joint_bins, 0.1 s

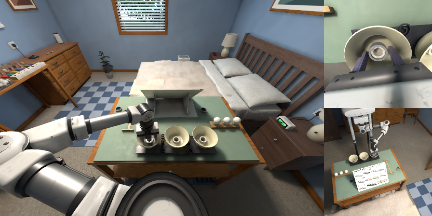R joints -79 103 100 136 88 74 -65, 565 72 95, 0 0 -100, 17 -99 0, 59. Torso joints 664. Base. Head 0 45. Camera 251 0 658, 71 0 -71, 0 -100 0

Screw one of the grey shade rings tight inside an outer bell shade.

129 129 129 128 128 128 86 136 128 128 128 128 128 128
